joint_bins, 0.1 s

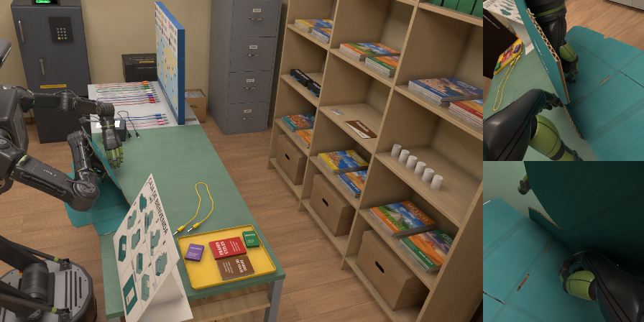R joints 58 20 -78 122 44 -101 80, 335 2 879, -29 -4 -96, 94 17 -30, 0, tips 33 78 95, 22 85 126, 6 40 64, -10 37 59, -22 37 54. L joints 57 46 -62 110 83 -74 -27, 411 128 905, -2 13 -99, -12 98 13, 96, tips 15 12 123, 19 -97 126, 4 -106 125, -12 -107 122, -28 -103 103. Torso joints 429. Base. Camera 380 -1535 1899, 33 79 -52, 94 -34 7

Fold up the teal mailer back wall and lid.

128 128 128 128 128 128 128 1 128 128 128 127 132 127 128 128 128 128 128 128 128 128 128 128 128 128 128 128 128 128 255 128 128 128 128 128 128 128 128 128 128 128 128 128 128 128 128 128 128 128
